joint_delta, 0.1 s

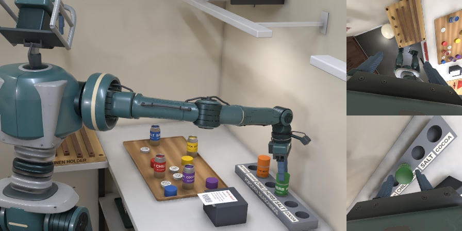R joints 71 86 -85 42 -87 75 -127, 284 -785 115, -3 -14 -99, -99 11 1, 58. L joints 156 23 -124 81 -34 102 -135, 393 140 517, 0 0 -100, 0 -100 0, 110. Torso joints 459. Base. Camera -1436 -773 933, 91 21 -35, 23 -97 4

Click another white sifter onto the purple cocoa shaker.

R529554526612461546563500 L501501500501500500500500 B500500500
